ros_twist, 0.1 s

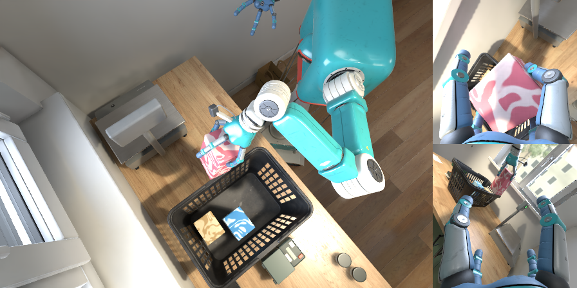R 344 12 369, 25 97 -7, 97 -25 1, 126, tips 0 -73 123, 72 0 123, 0 72 123, -72 0 123. L 395 531 433, 46 33 -83, 59 -81 0, 83, tips 0 50 123, 76 0 122, 0 -47 123, -76 0 122. Camera 382 718 1084, 4 -29 -96, -99 -14 0

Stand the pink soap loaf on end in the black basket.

right_twist: {linear: {x: 0.000, y: 0.000, z: 0.000}, angular: {x: 0.00, y: 0.00, z: 0.00}}
right_gripper: {position: 0.126}
right_thumb: {thumb_x: 0.000, thumb_y: 0.000, thumb_z: 0.000}
right_index: {index_x: 0.000, index_y: 0.000, index_z: 0.000}
right_middle: {middle_x: 0.000, middle_y: 0.000, middle_z: 0.000}
right_ring: {ring_x: 0.000, ring_y: 0.000, ring_z: 0.000}
left_twist: {linear: {x: -0.214, y: 0.108, z: -0.004}, angular: {x: -0.02, y: 0.04, z: 0.29}}
left_gripper: {position: 0.068}
left_thumb: {thumb_x: 0.000, thumb_y: 0.000, thumb_z: 0.000}
left_index: {index_x: 0.000, index_y: 0.000, index_z: 0.000}
left_middle: {middle_x: 0.000, middle_y: 0.000, middle_z: 0.000}
left_ring: {ring_x: 0.000, ring_y: 0.000, ring_z: 0.000}
